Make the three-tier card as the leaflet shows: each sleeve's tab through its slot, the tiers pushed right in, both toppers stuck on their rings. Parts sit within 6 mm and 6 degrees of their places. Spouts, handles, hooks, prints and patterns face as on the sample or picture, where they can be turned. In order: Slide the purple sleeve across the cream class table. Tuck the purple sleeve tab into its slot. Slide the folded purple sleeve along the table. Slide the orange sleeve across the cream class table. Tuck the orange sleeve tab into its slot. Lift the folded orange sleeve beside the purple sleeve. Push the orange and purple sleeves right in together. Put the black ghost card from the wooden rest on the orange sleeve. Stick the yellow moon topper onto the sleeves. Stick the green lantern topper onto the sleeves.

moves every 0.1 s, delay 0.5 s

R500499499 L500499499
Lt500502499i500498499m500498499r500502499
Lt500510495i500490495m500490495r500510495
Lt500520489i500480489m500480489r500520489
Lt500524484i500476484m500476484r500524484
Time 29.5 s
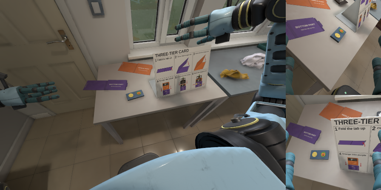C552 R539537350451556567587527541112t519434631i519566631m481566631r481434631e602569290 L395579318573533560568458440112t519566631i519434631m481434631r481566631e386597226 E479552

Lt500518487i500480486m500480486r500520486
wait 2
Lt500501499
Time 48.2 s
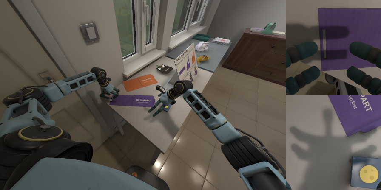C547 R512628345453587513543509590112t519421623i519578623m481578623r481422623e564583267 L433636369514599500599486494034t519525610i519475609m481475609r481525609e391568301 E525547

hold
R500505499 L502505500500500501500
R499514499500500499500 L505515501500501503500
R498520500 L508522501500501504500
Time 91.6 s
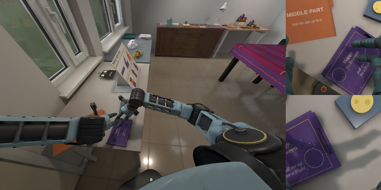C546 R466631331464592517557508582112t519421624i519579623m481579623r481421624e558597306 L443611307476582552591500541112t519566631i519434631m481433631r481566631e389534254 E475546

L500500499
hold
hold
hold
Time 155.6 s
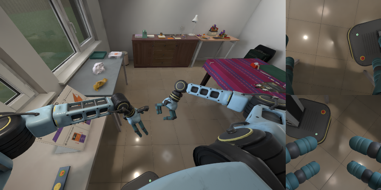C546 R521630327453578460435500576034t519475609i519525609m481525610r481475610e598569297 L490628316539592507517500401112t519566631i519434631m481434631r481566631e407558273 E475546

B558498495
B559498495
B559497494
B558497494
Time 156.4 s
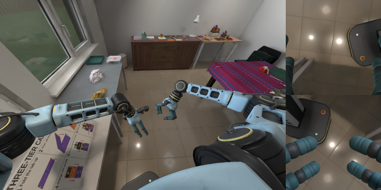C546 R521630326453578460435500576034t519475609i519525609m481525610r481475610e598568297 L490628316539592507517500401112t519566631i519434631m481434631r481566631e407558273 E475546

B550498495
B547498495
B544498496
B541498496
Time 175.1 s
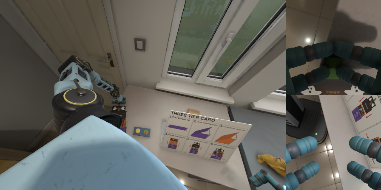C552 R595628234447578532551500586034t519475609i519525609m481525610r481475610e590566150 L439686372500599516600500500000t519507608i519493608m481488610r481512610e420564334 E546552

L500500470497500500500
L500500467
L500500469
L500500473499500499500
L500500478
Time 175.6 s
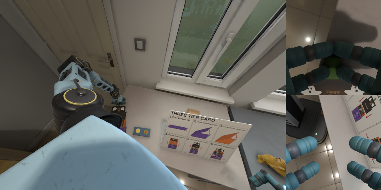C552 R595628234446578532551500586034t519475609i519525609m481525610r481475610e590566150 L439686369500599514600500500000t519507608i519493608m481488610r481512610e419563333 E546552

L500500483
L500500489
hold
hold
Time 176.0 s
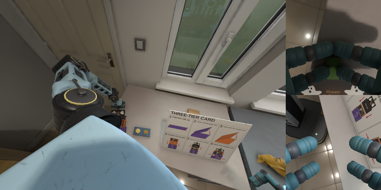C552 R595628234446578532551500586034t519475609i519525609m481525610r481475610e590566151 L439686360500599513600500500000t519507608i519493608m481488610r481512610e416562332 E546552

hold
hold
Lt500501500i500499500m500503498r500497498
Lt500509502i500491502m500496500r500504500
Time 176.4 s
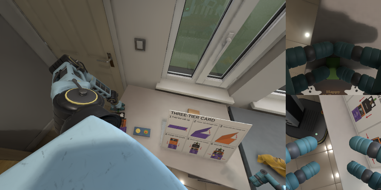C552 R595628234447578532551500586034t519475609i519525609m481525610r481475610e590566151 L439687355501599512600499499000t519507608i519493608m481488610r481512610e415562331 E546552

Lt500515503i500483503m500488501r500512501
Lt500518502i500482502m500485501r500515501
Li500487501
hold
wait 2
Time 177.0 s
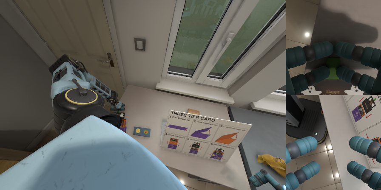C552 R595628234447578532551500586034t519475609i519525609m481525610r481475610e590566150 L439687355501599512600499499007t519512610i519489609m481487610r481513610e415562331 E546552

L499497500
L499492499
L500484499
L500476499
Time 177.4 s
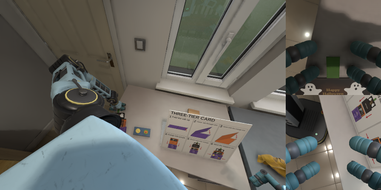C552 R595628234447578532551500586034t519475609i519525609m481525610r481475610e590566150 L439687355501599512600499500037t519527611i519473611m481473611r481527611e415562331 E546552

L511474502501503500500
L530481507504508499500
L549489512506512498500
L560494514507515497500
L564495515507516497500
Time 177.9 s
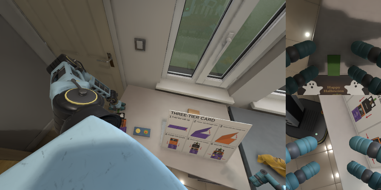C552 R595628234446578532551500586034t519475609i519525609m481525610r481475610e590566150 L439684355501599512600499500037t519527611i519473611m481473611r481527611e412559329 E546552

L565495514508517496500
L564495514508516496500
L564495514508516496500
L564496514508516497500
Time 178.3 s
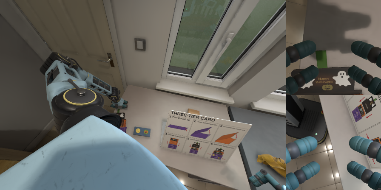C552 R595628234447578532551500586034t519475609i519525609m481525610r481475610e591567151 L449678358503599516600499491037t519527611i519473611m481473611r481527611e414559330 E546552

L565496515508516497500
L564496515508517497500
L564495515508516496500
L563495514508516496500e541510510
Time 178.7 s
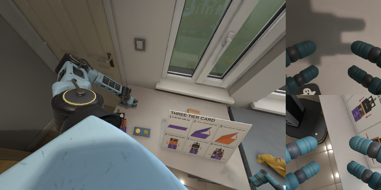C552 R595628234447578532551500586034t519475609i519525609m481525610r481475610e590566150 L471676363510597523596496472037t519527611i519473611m481473611r481527611e422563335 E546552

L564495514508516496500
L564495515508517496500
L564495515508517496500
L552496512507514497500
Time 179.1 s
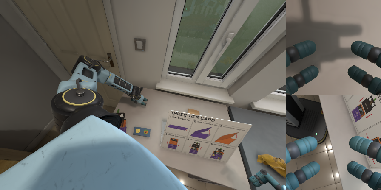C552 R595628234447578532551500586034t519475609i519525609m481525610r481475610e590566150 L492675368518594528589497454037t519527611i519473611m481473611r481527611e434568339 E546552

L532497507
hold
hold
hold
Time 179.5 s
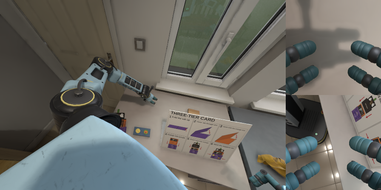C552 R594628234447578532551500586034t519475609i519525609m481525610r481475610e590566150 L514674373528591532578498438037t519527611i519473611m481473611r481527611e448571341 E546552

hold
hold
hold
hold
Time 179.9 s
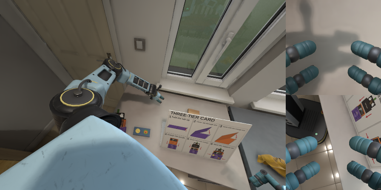C552 R594628234446578532551500586034t519475609i519525609m481525610r481475610e590566150 L525673376532588533572500430037t519527611i519473611m481473611r481527611e453572341 E546552

hold
hold
B498498502
L499500500 B492493506
B483484512
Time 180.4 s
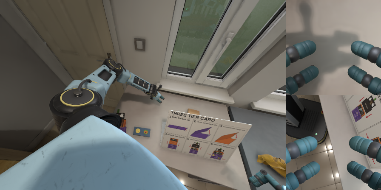C552 R594628234446578532551500586034t519475609i519525609m481525610r481475610e590566150 L525673376533588534572500430037t519527611i519473611m481473611r481527611e453572341 E546552

B474476519
B467469525
B461463529
B457458532
B454456534
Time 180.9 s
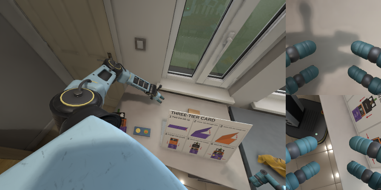C552 R594628233446578531551500586034t519475609i519525609m481525610r481475610e590566147 L525674375533589533572499431037t519527611i519473611m481473611r481527611e452572337 E546552

B453456535
B454456534
B457458533
B461463530
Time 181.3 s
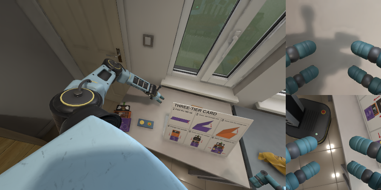C552 R594628234447578532551500586034t519475609i519525609m481525610r481475610e591566148 L525673376533588533572500431037t519527611i519473611m481473611r481527611e452572337 E546552

B467469525
B474476519
B482483513
B491491507
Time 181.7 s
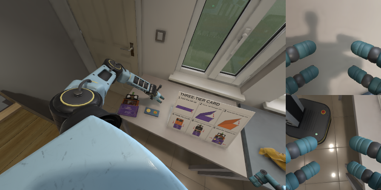C552 R595628234447578532551500586034t519475609i519525609m481525610r481475610e591566149 L525673376533588534572500430037t519527611i519473611m481473611r481527611e452572338 E546552

hold
hold
hold
hold
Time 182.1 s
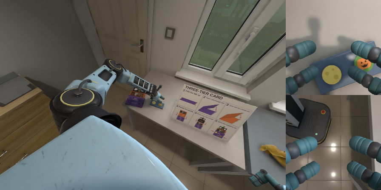C552 R595628235446578532551500586034t519475609i519525609m481525610r481475610e590567151 L525673377533588534572500430037t519527611i519473611m481473611r481527611e453573341 E546552

hold
hold
hold
hold
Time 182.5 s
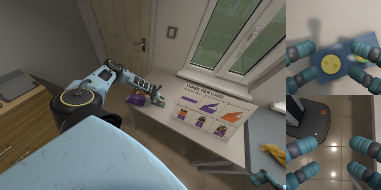C552 R594628234446578531551500586034t519475609i519525609m481525610r481475610e590566150 L525674376533588533572500431037t519527611i519473611m481473611r481527611e454572341 E546552

hold
hold
hold
L498509499
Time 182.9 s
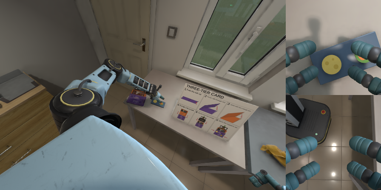C552 R594628234447578532551500586034t519475609i519525609m481525610r481475610e590566151 L525673376533588534572500431037t519527611i519473611m481473611r481527611e454572341 E546552

L497518500
L497522500
L498518500
L498513500
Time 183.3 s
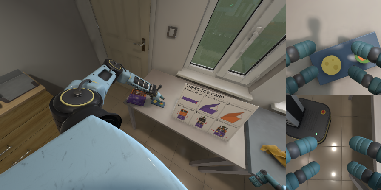C552 R594628234446578532551500586034t519475609i519525609m481525610r481475610e590566150 L525673376533588533572500431037t519527611i519473611m481473611r481527611e453572341 E546552

L499507499
hold
hold
hold
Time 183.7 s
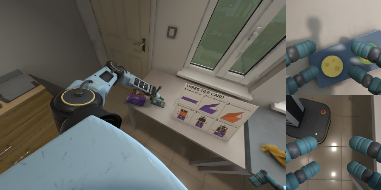C552 R594628234446578532551500586034t519475609i519525609m481525610r481475610e590566150 L525679376533588533572500431037t519527611i519473611m481473611r481527611e456576340 E546552

L499500500t500496498i500504498m500504498r500496498
L499501500t500490498i500510498m500510498r500490498
Lt500490498i500510498m500510498r500490498
Lt500494499i500506499m500506499r500494499
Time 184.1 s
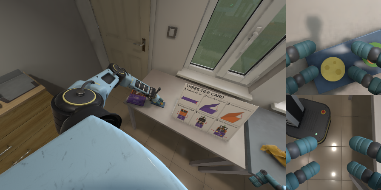C552 R594628234446578532551500586034t519475609i519525609m481525610r481475610e590566150 L524681376533588533572500430037t519527611i519473611m481473611r481527611e457577339 E546552

Lt500495500i500505500m500500499r500500499
Lt500499500i500502499m500503499r500497499
Lt500498498i500504497m500506497r500494497
Lt500496497i500507495m500510495r500490495
Li500507496m500511495
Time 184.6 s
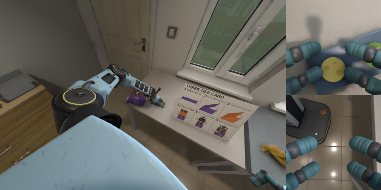C552 R594628234446578532551500586034t519475609i519525609m481525610r481475610e590566150 L524682376533588534572500430020t519518609i519482609m481481609r481519610e457577339 E546552

Lr500489494
Li500502499
hold
hold
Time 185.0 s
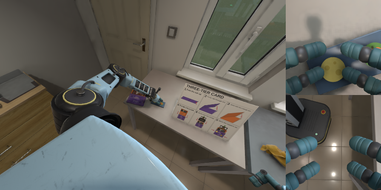C552 R594628234446578532551500586034t519475609i519525609m481525610r481475610e590566150 L524682376533588533572500430011t519514607i519487607m481481609r481519609e457577339 E546552

Li500500501
L500498499m500510494r500490494
L500494499
L499484500
L499476500
L499479499
Li500499500r500490495
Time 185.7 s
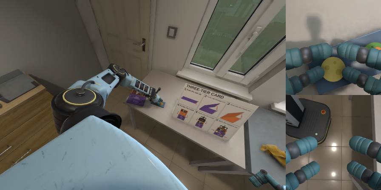C552 R594628234446578532551500586034t519475609i519525609m481525610r481475610e590566150 L524682377533588533572500430004t519511606i519491605m481481610r481519610e457577339 E546552

L499495499
Lm500510495
hold
hold
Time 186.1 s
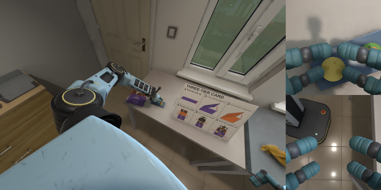C552 R594628234446578532551500586034t519475609i519525609m481525610r481475610e590566150 L524677377533588534572500431004t519511606i519491605m481481610r481519610e454574340 E546552

L478499506500499500500
L457500512500497500500
L440500517500496500500
L434500518500496500500m500509494
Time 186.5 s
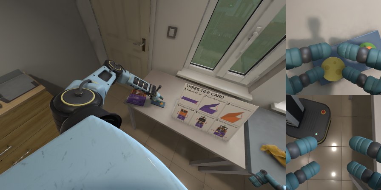C552 R594628234446578532551500586034t519475609i519525609m481525610r481475610e590566150 L524675376533588534572500430005t519511606i519490605m481481610r481519610e453573341 E546552

L432500518500496500500r500491494e465486497
L432500518500496500500t500501500
L433499518500496500500
L433499518500496500500
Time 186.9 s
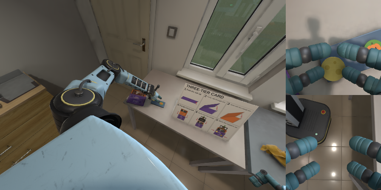C552 R594628234446578532551500586034t519475609i519525609m481525610r481475610e589566150 L516675379532588534573500432005t519511606i519490605m481481610r481519610e446572341 E546552

L433499518500495500500t500499500i500501500m500510494r500490494
L436500517
L454499512500497500500
hold
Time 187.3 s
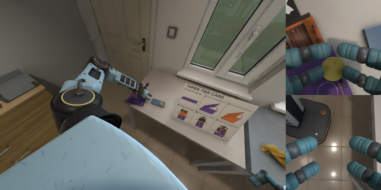C552 R595628234446578532551500586034t519475609i519525609m481525610r481475610e590566150 L495675385531588536576500435005t519512606i519490605m481481610r481519610e434567339 E546552

hold
Lt500501500i500499500m500509494r500491494
Lm500509495r500491495
hold
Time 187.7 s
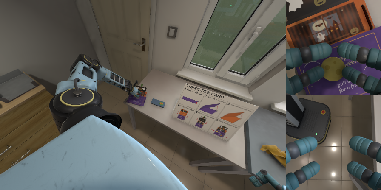C552 R595628234446578532551500586034t519475609i519525609m481525610r481475610e590566150 L473675391529588537579499439004t519511606i519491605m481481610r481519610e427564337 E546552

hold
Lm500510494r500490494
Lt500499500i500501500
Li500501499
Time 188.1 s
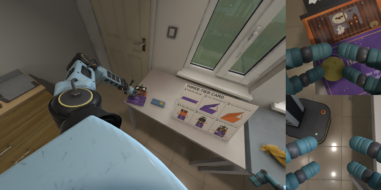C552 R595628234446578532551500586034t519475609i519525609m481525610r481475610e590566150 L469674393529588537580499440005t519511606i519491605m481481610r481519610e427563337 E546552

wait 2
L500509499i500499500
L501518499t500501500m500509494
L500521499i500499501r500491495
L501518498m500509495
L499512498m500510494r500490494
L499508499t500499500i500501500
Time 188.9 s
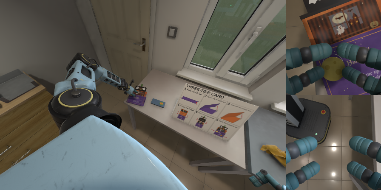C552 R595628234447578532551500586034t519475609i519525609m481525610r481475610e590566150 L469674393529588537580500440004t519511606i519491605m481481610r481519610e427564337 E546552

Li500501499
hold
hold
hold
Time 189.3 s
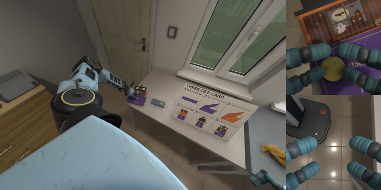C552 R595628234447578532551500586034t519475609i519525609m481525610r481475610e590566150 L470681392529588537580499440006t519512606i519490605m481481610r481519610e431568338 E546552

L500500500t500501500i500500501
hold
hold
hold
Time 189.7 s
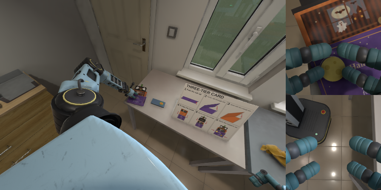C552 R595628234447578532551500586034t519475609i519525609m481525610r481475610e590566151 L470682393528588537580500440004t519511606i519491605m481481610r481519610e431569338 E546552

L499500499
hold
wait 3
Lt500504502i500495502m500505497r500495497
Lt500510504i500488504m500497500r500503500
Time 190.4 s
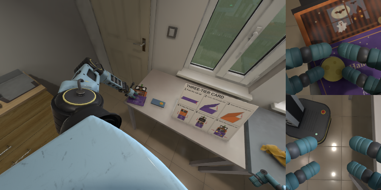C552 R595628234446578532551500586034t519475609i519525609m481525610r481475610e590566150 L470682393528588537580500440005t519512606i519490606m481481610r481519610e431569338 E546552

Lt500514504i500484505m500493501r500508501
Lt500511503i500487504m500491502r500509502
hold
Lm500496501r500503501
L500499499
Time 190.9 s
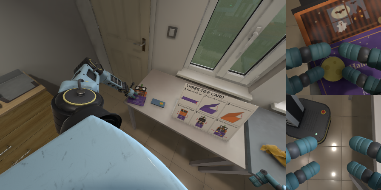C552 R595628234446578532551500586034t519475609i519525609m481525610r481475610e590566150 L470682392528588537580500440013t519516608i519486607m481481610r481519610e431569338 E546552

Lm500498501r500501500
L500495500
L501492499
L505491495m500499500
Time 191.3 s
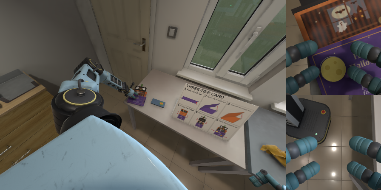C552 R595628234446578532551500586034t519475609i519525609m481525610r481475610e590566150 L470682392528588537580500440037t519527611i519474611m481473611r481527611e431569338 E546552

L509494491m500500499
L512497489
L512500490
L508503493
L504505496
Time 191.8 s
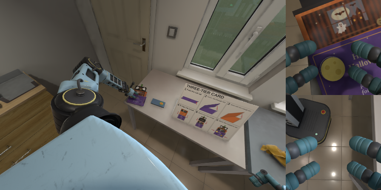C552 R595628234446578532551500586034t519475609i519525609m481525610r481475610e590566150 L470680392529588537580500440037t519527611i519474611m481473612r481527611e430568337 E546552

L501505498
L500505499m500499501
L499503499m500499501
hold
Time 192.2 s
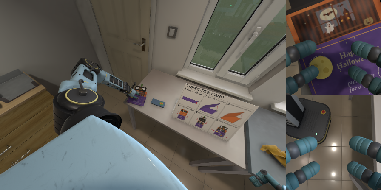C552 R595628234446578532551500586034t519475609i519525609m481525610r481475610e590566150 L474680389528588537580500440037t519527611i519474611m481474611r481527611e428569336 E546552

hold
L500501499
L500496499m500498502
L500488499
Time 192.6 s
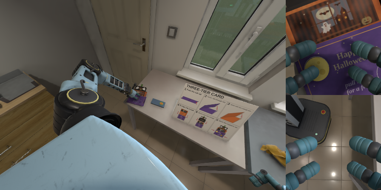C552 R595628234447578532551500586034t519475609i519525609m481525610r481475610e590566151 L474681389528588537580500440037t519527611i519474611m481474610r481527611e429570337 E546552

L499479500m500498502
L502473498m500500501
L520478493500501500500m500501499
L541487487500502500500m500501499
L556496483500503500500
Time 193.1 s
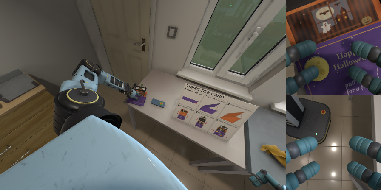C552 R595628234446578532551500586034t519475609i519525609m481525610r481475610e590566150 L474681389528589537580500439037t519527611i519474611m481473611r481527611e428569336 E546552

L563499481500503500500
L564500481500503500500e533512509
L564499480500503499500
L564498480501503499500
